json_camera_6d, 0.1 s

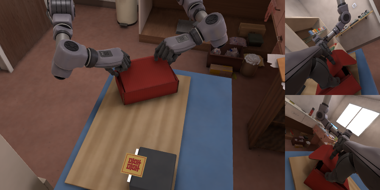R -75 -97 874, 38 49 78, 84 -53 -7, 27, tips 15 17 124, 23 75 125, 5 44 74, -11 40 66, -27 38 59. L 82 -134 907, -39 68 62, 90 11 43, 26, tips 15 -18 124, 23 -74 125, 5 -43 74, -11 -40 66, -27 -38 59. Base. Camera 1515, 0 -66 -75
{"right": {"position": [-0.075, -0.097, 0.874], "rotation": [-0.382, -0.689, 0.616, 0.845, -0.531, -0.070], "gripper": 0.027, "thumb": [0.015, 0.017, 0.124], "index": [0.023, 0.075, 0.125], "middle": [0.005, 0.044, 0.074], "ring": [-0.011, 0.040, 0.066], "little": [-0.027, 0.038, 0.059]}, "left": {"position": [0.082, -0.134, 0.907], "rotation": [-0.222, -0.725, 0.652, 0.895, 0.113, 0.431], "gripper": 0.026, "thumb": [0.015, -0.018, 0.124], "index": [0.023, -0.074, 0.125], "middle": [0.005, -0.043, 0.074], "ring": [-0.011, -0.040, 0.066], "little": [-0.027, -0.038, 0.059]}, "base": [0.000, 0.000, 0.000]}

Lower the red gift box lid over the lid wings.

{"right": {"position": [-0.075, -0.096, 0.874], "rotation": [-0.381, -0.690, 0.616, 0.845, -0.531, -0.071], "gripper": 0.029, "thumb": [0.015, 0.016, 0.124], "index": [0.023, 0.077, 0.126], "middle": [0.005, 0.044, 0.074], "ring": [-0.011, 0.040, 0.066], "little": [-0.027, 0.038, 0.059]}, "left": {"position": [0.081, -0.134, 0.907], "rotation": [-0.222, -0.726, 0.651, 0.894, 0.115, 0.433], "gripper": 0.025, "thumb": [0.016, -0.018, 0.125], "index": [0.023, -0.075, 0.125], "middle": [0.005, -0.043, 0.075], "ring": [-0.011, -0.040, 0.066], "little": [-0.027, -0.038, 0.059]}, "base": [0.000, 0.000, 0.000]}
